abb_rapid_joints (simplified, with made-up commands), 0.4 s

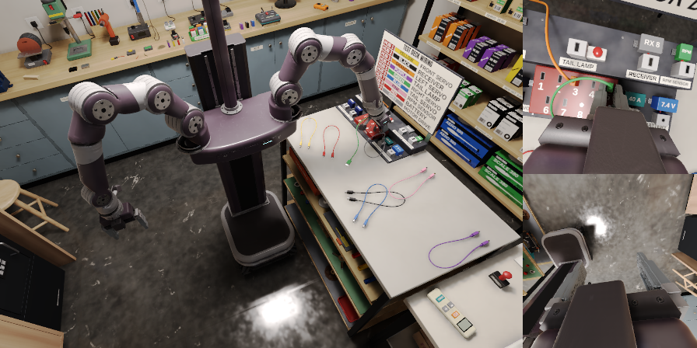R joints 60 27 28 103 0 22 -60, 238 -499 121, 0 0 -100, 0 -100 0, 94. L joints 80 25 68 64 41 -8 -32, 125 659 54, 0 51 -86, 100 0 0, 16. Torso joints 774. Base. Camera 866 -169 978, -61 17 -78, 36 93 -8
T_ROB_R: MoveAbsJ [60.2,27.2,27.7,102.7,0.0,22.4,-60.2], v10, fine, tool0;
T_ROB_R: g_MoveTo 94.0;
T_ROB_L: MoveAbsJ [79.7,24.5,67.7,64.2,40.7,-8.3,-31.5], v10, fine, tool0;
T_ROB_L: g_MoveTo 15.7;
Set_torso [774.4];
Set_base [0.0,0.0,0.0];

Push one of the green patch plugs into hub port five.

T_ROB_R: MoveAbsJ [60.2,27.3,27.7,102.7,0.0,22.4,-60.2], v10, fine, tool0;
T_ROB_L: MoveAbsJ [79.4,21.4,67.9,67.0,40.9,-8.4,-31.6], v40, fine, tool0;
